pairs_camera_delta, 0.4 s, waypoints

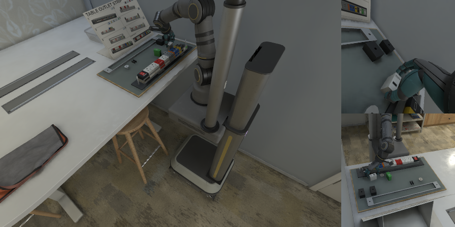R -7 -470 1109, 7 64 77, 46 -70 54, 56, tips 13 5 104, 17 74 105, 4 74 105. Base. Camera 1607, -6 -64 -77

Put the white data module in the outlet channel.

position x=+1 y=+1 z=+1 rotation rx=+0.2 ry=-0.1 rz=+0.4 grip=-9 thumb thumb_x=+0 thumb_y=+6 thumb_z=+0 index index_x=+0 index_y=-4 index_z=+0 middle middle_x=+0 middle_y=-5 middle_z=+0 | base forward=+0 left=-1 turn_left=+0.0
